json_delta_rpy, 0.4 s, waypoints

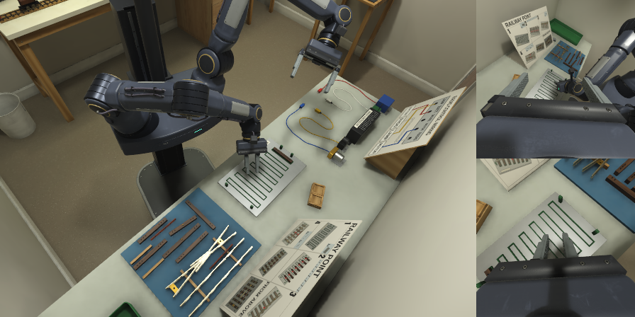R 419 171 77, 58 -23 -78, -38 -92 -1, 27. L 378 378 407, 47 -72 -52, -74 -64 20, 110. Base. Camera 842 -231 1015, -44 34 -83, 52 85 7

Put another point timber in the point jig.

{"right": {"position": {"x": 19.1, "y": -127.2, "z": 0.7}, "rotation": {"roll": -0.2, "pitch": 0.3, "yaw": -26.8}}, "left": {"position": {"x": 0.0, "y": -0.1, "z": 0.0}}, "base": {"forward": -0.2, "left": 0.1, "turn_left": 0.0}}
